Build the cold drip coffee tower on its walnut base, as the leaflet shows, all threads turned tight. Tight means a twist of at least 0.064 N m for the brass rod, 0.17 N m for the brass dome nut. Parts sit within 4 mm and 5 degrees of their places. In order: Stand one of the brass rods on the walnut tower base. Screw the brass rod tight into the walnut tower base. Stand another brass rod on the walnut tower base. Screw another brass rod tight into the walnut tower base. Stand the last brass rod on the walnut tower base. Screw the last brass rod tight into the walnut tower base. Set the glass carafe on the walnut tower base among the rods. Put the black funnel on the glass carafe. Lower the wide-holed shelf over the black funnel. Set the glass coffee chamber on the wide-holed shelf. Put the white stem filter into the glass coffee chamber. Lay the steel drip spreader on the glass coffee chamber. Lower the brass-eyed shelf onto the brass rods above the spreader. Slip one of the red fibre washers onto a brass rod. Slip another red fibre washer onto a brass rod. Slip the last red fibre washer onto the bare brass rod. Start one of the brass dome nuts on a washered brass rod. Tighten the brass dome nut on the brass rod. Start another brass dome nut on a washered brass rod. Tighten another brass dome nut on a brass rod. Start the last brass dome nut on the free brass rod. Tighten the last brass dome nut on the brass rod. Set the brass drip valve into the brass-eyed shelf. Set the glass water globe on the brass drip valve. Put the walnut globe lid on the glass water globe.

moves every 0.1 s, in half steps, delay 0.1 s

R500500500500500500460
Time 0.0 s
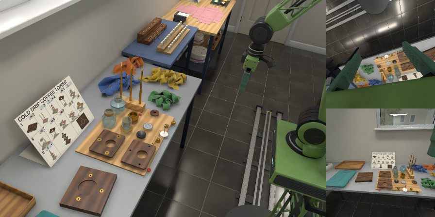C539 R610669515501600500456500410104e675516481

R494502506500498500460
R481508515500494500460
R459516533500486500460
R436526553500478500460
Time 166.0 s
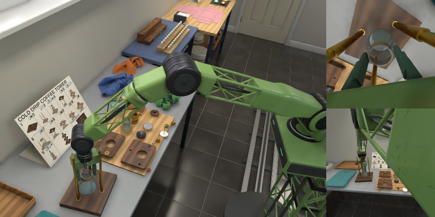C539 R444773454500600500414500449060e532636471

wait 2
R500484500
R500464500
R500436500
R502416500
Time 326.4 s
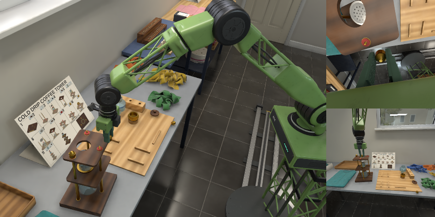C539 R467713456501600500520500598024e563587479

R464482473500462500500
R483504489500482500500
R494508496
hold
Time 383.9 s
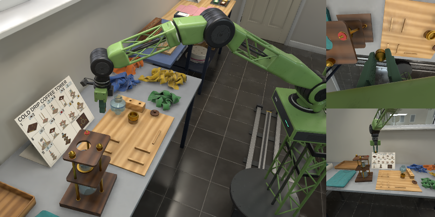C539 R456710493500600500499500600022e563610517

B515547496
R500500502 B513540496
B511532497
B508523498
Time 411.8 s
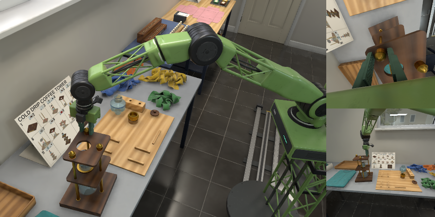C539 R444721472500600500597500477032e550615493

R500498498500420500500
R500500500500420500500
R500500500500420500500
R500500500500420500500
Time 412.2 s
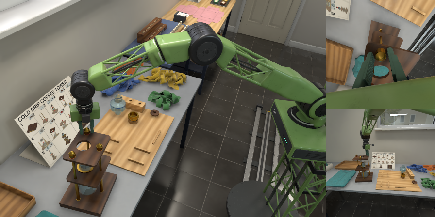C539 R444721472500600500593500538032e550615493

R500500500500420500500
R500500500500418500500
R500500500500424500500
R500500500500454500500
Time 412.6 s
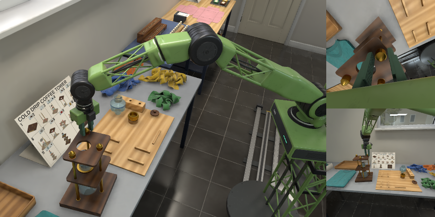C539 R444721472500600500561500579032e549615493

R500500500500484500500
hold
R500500500500500500468
hold
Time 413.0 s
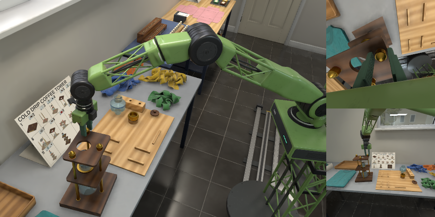C539 R444721472500600500535500594032e549616493

hold
hold
R500500500500506500500
R500500500500534500500
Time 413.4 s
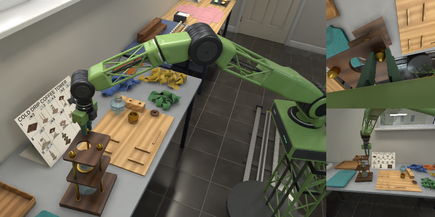C539 R444721472500600500535500594023e549615493

R500500500500564500500
R500500500500578500500
R500500500500582500500
R500500500500582500500
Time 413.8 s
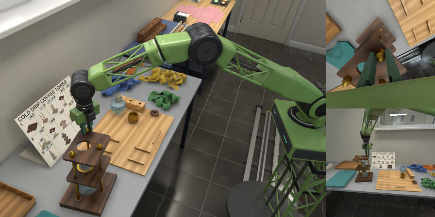C539 R444721472500600500569500572022e549615493

R500500500500580500500
R500500500500580500500
R500500500500580500500
R500500500500582500500
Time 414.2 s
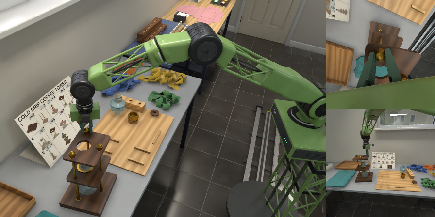C539 R444721472500600500598500519022e550615493

R500500500500582500500
R500500500500580500500
R500500500500580500500
R500500500500580500500
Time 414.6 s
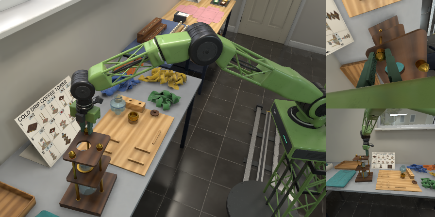C539 R444721472500600500591500460022e550615493

R500500500500580500500
R500500500500582500500
R500500500500582500500
R500500500500580500500
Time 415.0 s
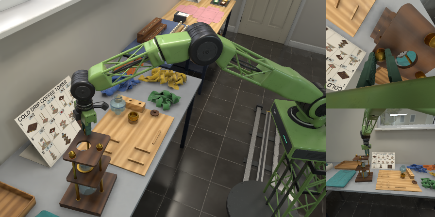C539 R444721472500600500552500414022e550615493

R500500500500580500500
R500500500500582500500
R500500500500582500500
R500500500500580500500
